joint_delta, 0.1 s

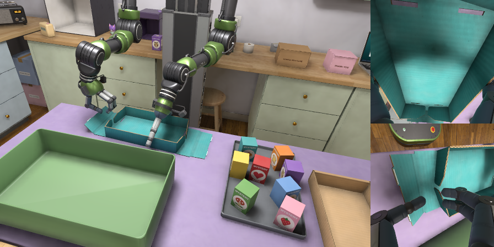R joints -1 3 93 -16 -97 -87, 479 -186 52, 2 40 -92, 5 91 40, 27, tips 0 -20 127, 12 24 130, -12 25 130. L joints -21 -1 90 -4 -49 -155, 491 37 22, -2 -20 -98, 100 -4 -1, 126, tips 0 102 127, 12 -102 128, -12 -101 129. Torso joints 718. Base. Camera 1205 278 577, -81 -15 -57, -23 97 6

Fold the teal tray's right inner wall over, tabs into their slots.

R526499498510512478499t500498501i500500500m500500500 L499495484495529505500t500500500i500507506m500499499 T499 B500500500
